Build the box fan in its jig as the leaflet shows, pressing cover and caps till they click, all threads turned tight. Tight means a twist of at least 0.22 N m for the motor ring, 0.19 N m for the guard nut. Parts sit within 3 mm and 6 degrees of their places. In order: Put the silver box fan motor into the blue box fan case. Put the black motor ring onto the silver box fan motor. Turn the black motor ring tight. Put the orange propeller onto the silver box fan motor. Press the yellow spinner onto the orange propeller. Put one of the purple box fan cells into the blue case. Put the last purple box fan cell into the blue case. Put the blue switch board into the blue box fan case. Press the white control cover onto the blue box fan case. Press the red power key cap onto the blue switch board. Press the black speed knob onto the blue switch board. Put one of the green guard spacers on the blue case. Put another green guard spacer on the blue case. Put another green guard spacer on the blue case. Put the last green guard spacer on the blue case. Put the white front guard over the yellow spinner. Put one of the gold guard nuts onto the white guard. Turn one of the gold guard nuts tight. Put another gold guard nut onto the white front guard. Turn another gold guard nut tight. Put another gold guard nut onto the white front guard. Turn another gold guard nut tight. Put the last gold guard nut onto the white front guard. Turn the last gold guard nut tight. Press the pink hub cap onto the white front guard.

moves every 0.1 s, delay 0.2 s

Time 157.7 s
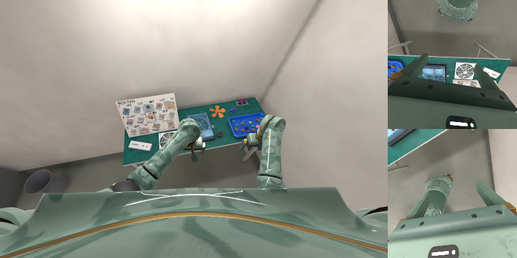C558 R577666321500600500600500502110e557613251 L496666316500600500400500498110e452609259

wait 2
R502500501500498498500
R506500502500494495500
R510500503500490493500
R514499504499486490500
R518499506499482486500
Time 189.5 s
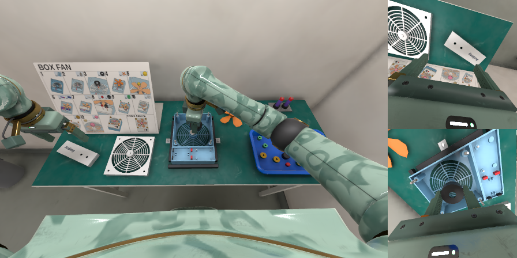C558 R502620328500600499491499400049e563583294 L392609305500600500400500500110e364544239

hold
R500502500500500500500
R500500500
hold
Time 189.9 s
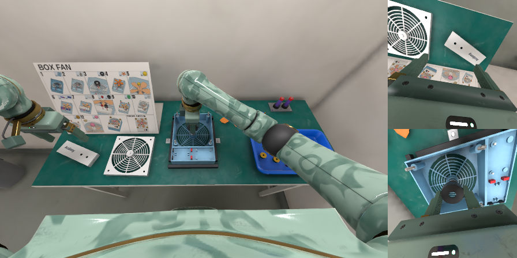C558 R500623329500600500499500400049e560585293 L391609305500600500400500500110e364544239

hold
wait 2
R501501499
R501503499501500500500
R501506499
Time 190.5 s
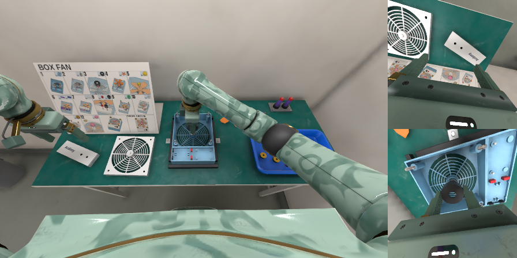C558 R500623329500600499498499400049e560585292 L391609305500600500400500500110e364544239

R501509500
R500512500
R500514499
R500514499
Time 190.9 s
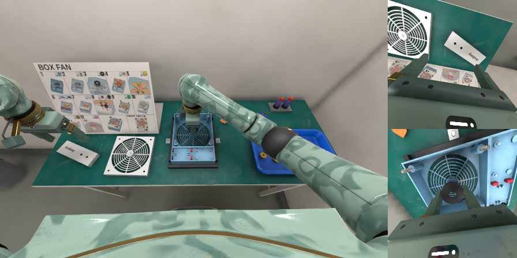C558 R501628329500600500499500400049e560588291 L391609305500600500400500500110e364544239

R500514500
R500515500
R500513500e497507493
R500508499
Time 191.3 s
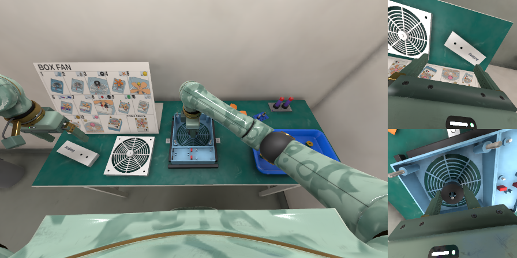C558 R501634329500600500499500400049e559590288 L391609305500600500400500500110e364544239

hold
hold
R500501500500525500500
R500501500500549500500
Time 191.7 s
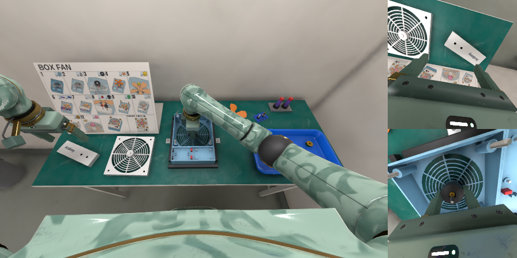C558 R501636329500600500499500400049e559591287 L391609305500600500400500500110e364544239

R500501500501558500500e496506494
R500501500500559500500
R500501500500560500500
R500501500501559500500
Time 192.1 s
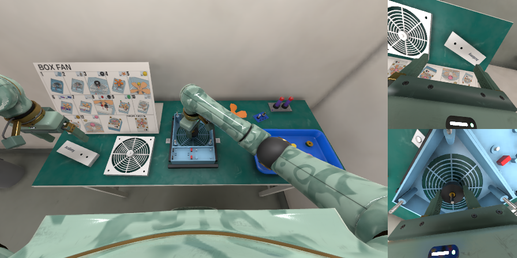C558 R501636328500600500427500431049e557593286 L391609305500600500400500500110e364544239

R500501500500560500500e493506492
R500501500500559500500
R500501500500560500500
R501501500500561500500
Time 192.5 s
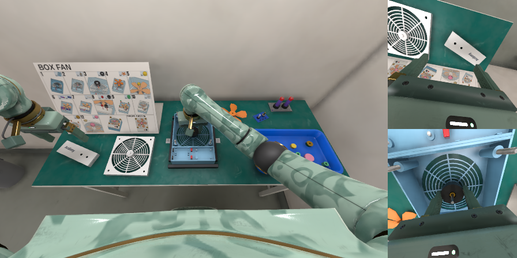C558 R500636329500600500401500512049e555595283 L391609305500600500400500500110e364544239

R501501500500560500500e490507489
R501501500500559500500
R501501500500559500500
R501501500500560500500
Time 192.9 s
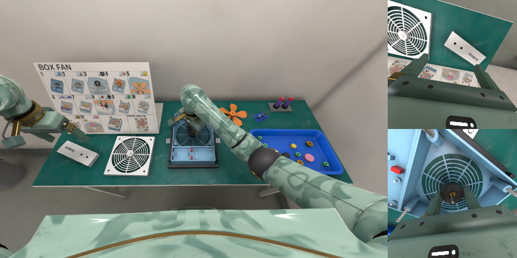C558 R500636329500600500447500585049e551598279 L391609305500600500400500500110e364544239

R501501500500560500500
R500501500500560500500e481506484
R501501499500560500500e485504488
R501501499500559500500e495502494
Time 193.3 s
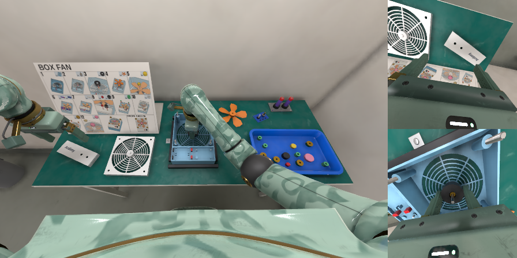C558 R500636329500600500533500594049e543600274 L391609305500600500400500500110e364545239

R501501499500560500500e499501498
R500501499500560501500e500501499
R500501499500560501500e500501498
R500501499500560500500e500501499
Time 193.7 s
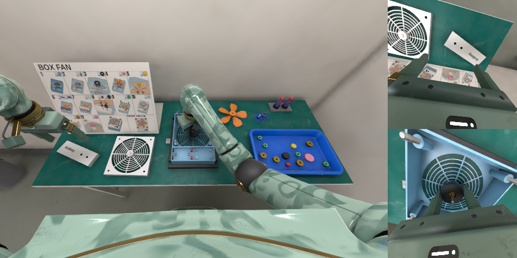C558 R501636329500600500594500535049e542600272 L391609305500600500400500500110e364544239

R500501499500559501500e501501499
R500501499500559501500e501501499
R500501499500560501500e495501495
R500501499500556501500e491502493
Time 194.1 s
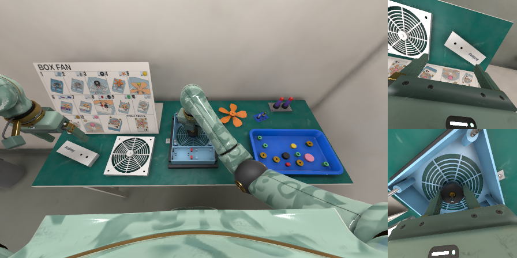C558 R501636329500600500586500449049e541600272 L391609305500600500400500500110e364544239

R499501499500534501500
R499501499500513501500
hold
hold
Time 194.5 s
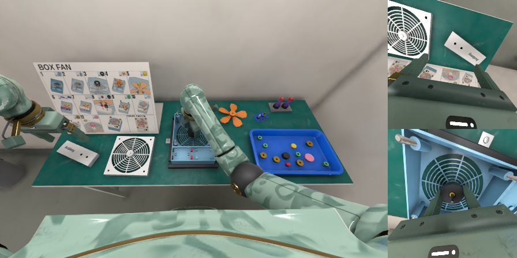C558 R501636329500600500548500412049e538600270 L391609305500600500400500500110e364544239

R499501499500500501510
R499501499500500501509
hold
hold
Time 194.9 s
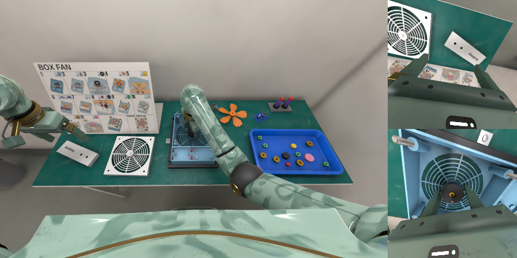C558 R501637328500600500548500412058e538601270 L391609305500600500400500500110e364544239

R500499500500496500500
R500499500500475500500e511499508
R501499500501453500500
R501500500500443500500
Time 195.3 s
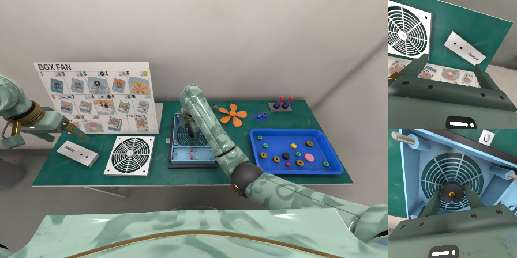C558 R500636329500600500561500421058e540600271 L392609305500600500400500500110e364544239

R501500500500440500500
R500500499500440500500
R500499499500441500500
R500499500500441500500
